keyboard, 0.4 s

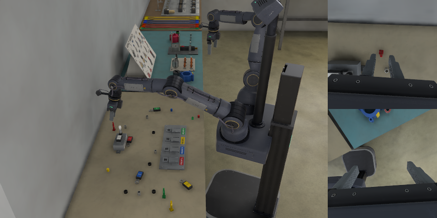R 290 931 2036, 0 100 0, 43 0 90, 110. L -319 1083 1513, -20 98 3, 14 0 99, 29. Base. Camera 1177, -2 57 82, 100 3 0

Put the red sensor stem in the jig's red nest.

L> d1 f22 s3
